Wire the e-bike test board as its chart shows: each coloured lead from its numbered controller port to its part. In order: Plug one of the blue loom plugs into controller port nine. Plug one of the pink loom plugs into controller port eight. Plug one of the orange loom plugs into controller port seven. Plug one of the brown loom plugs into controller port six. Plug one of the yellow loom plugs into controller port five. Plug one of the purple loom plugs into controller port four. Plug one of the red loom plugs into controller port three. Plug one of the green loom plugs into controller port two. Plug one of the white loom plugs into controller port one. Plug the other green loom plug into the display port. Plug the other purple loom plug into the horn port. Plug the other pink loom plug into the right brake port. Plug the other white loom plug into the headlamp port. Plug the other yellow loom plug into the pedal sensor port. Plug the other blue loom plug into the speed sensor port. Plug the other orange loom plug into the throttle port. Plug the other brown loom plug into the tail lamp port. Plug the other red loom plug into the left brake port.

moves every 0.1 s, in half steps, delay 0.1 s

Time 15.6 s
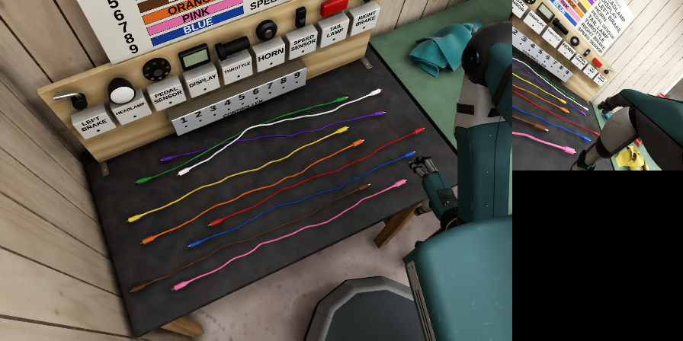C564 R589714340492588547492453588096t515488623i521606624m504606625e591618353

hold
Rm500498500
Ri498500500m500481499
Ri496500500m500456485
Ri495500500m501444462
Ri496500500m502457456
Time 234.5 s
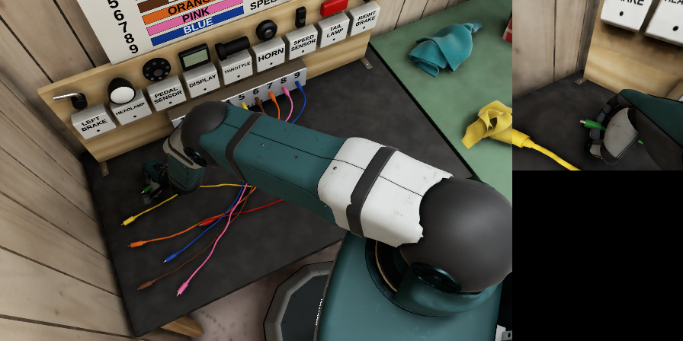C564 R418749359463591483453497588004t518533606i519559608m506543575e482623324

Rt500499500i500499499
Rt500507496i501493495m500500498
Rt501514492i503487491m500500497
R502502500t502519490i504483489m500500497
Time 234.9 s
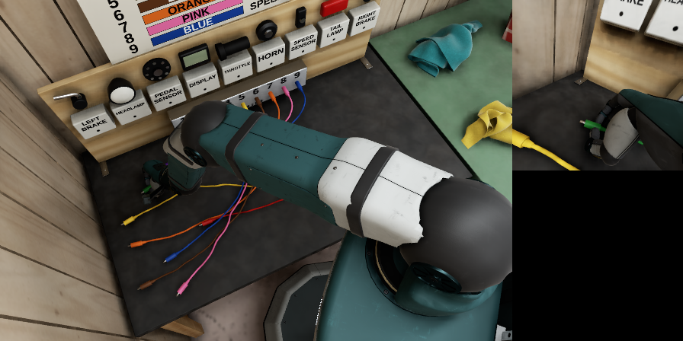C564 R417749359463591483453497588002t518533606i519557608m506543574e482623324

R502498500t501515492i503486491m500500497
R500494500i503486492m500500497
R500488500t500510494i502490494m500500497
R500480500t499506496i501493496m500500497
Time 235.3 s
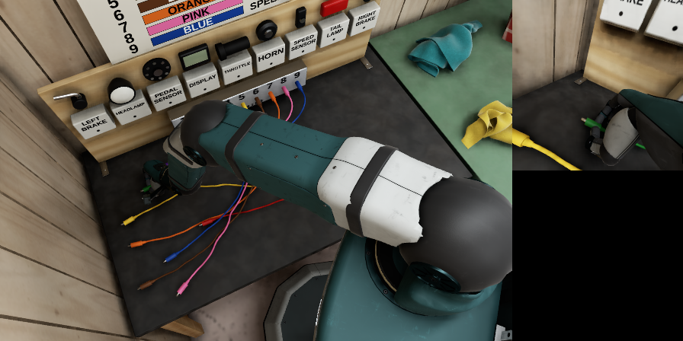C564 R418749359463591483453497588000t519535606i519556607m506543570e482622324

R500470500m500500497
R500468500m500500497
R498476500m500500497
hold
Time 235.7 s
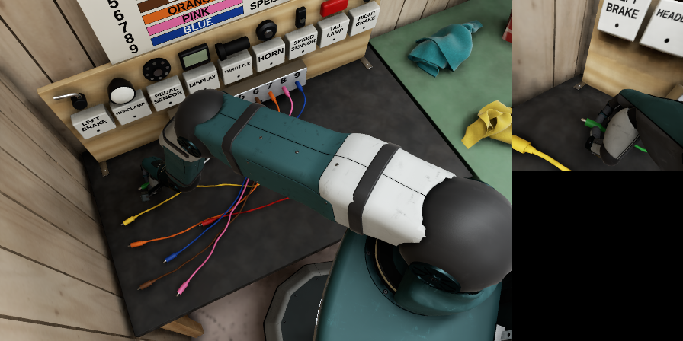C564 R418743359463591483453497588000t518535606i519556607m506544567e481616325

Rm500501497
hold
R502496500
R512472501494506500500
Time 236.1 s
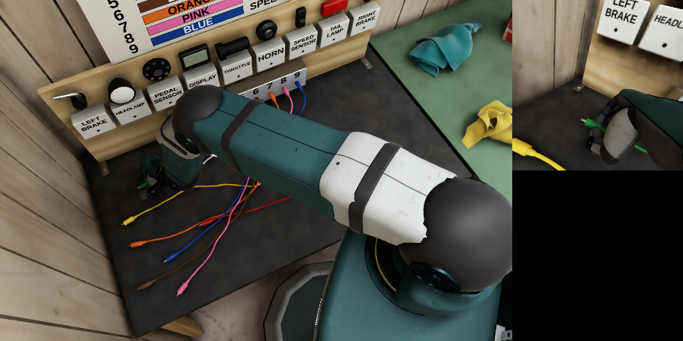C564 R418742359463591483453497588001t518535606i519556607m506544563e481615325

R522444504488514501500
R532416505484520501500t501507496
R538404505482522501500t501509495i502490495
R542406507478526500500t501511493i502489493
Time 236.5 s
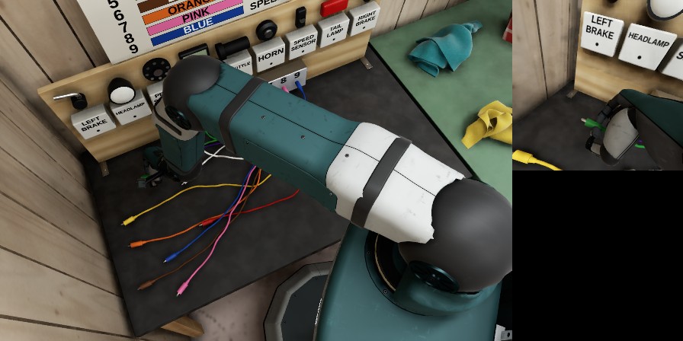C564 R422732359461590480461503592001t518535606i519556607m506545563e481603327

R543416509476530500500t501513492i503487492
R543432515478530500500t501515491i502485490
R541448519478530500500t502517489i500484489
R540460521478532500500
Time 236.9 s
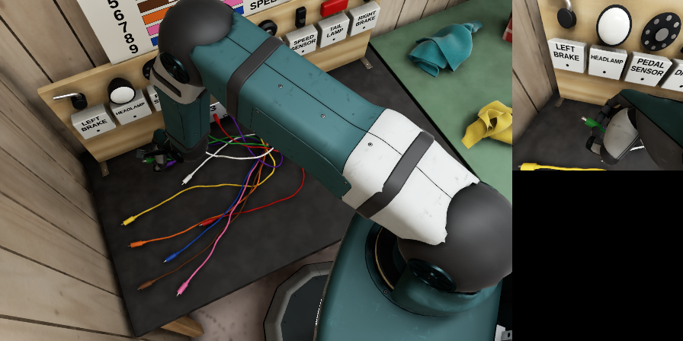C564 R431713362454585475482519597000t518535605i519556607m506545563e484583330

R538468523478532500500t502516490
R538476525480532500500t501515491i503486491m500501500
R538482525480532500500t501513493i503487493
R538486525480532500500t501509495i502491495m500501499
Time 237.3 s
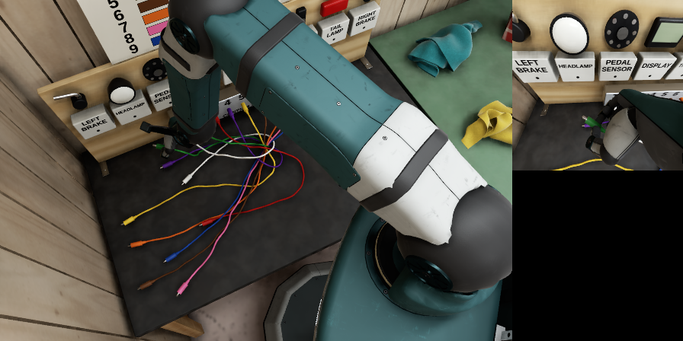C564 R438707366448581474502532595000t518535605i519556607m506545563e489574332

R538488527482534501500t500506497i501494497
R538492527482534501500
R536492529482534501500i501493496
R536494529482534501500
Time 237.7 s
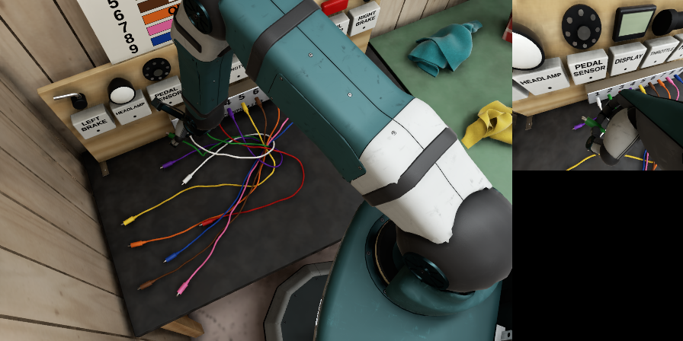C564 R446705371441577477526546585001t518535606i519556608m506546562e494570335

R536496529484534501500
R536496527484534501500
R536496527484534499500
R536494527484534499500
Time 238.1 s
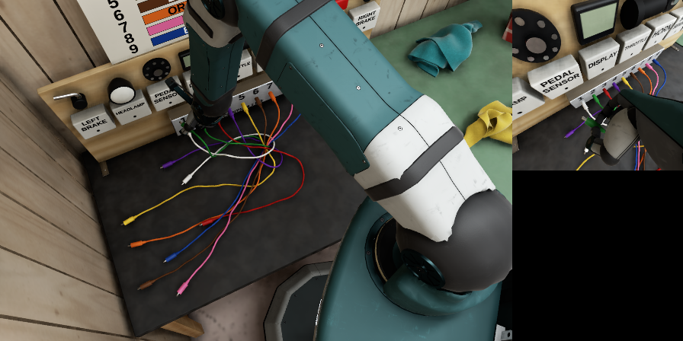C564 R452704376436574482543554572001t518535606i519556608m506546562e498568338

R538496527484534499500
R538496527484534499500
R536496529486536499500
R534496531486536499500
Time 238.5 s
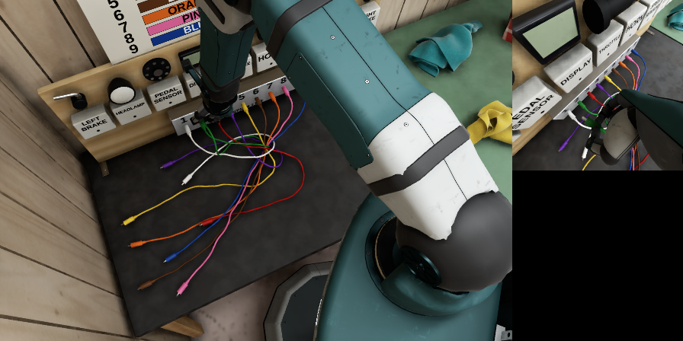C564 R461702383432573492561562550001t518535606i519556608m506546562e502567340

R531498535486534499500
R521500544488530499500
R508504555490524499500
R496508550494514498500t501507496i502492496m500499501
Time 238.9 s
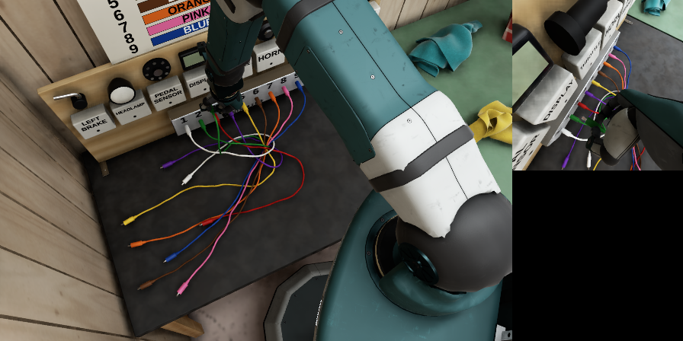C564 R466702391432573501570565528001t518535606i519556608m506546562e505568343

R491506537t501509494i502490494
R494504520t501511493i502489493
R500500506502500500500t500507496i501492496
R500500500t500506497i501493497
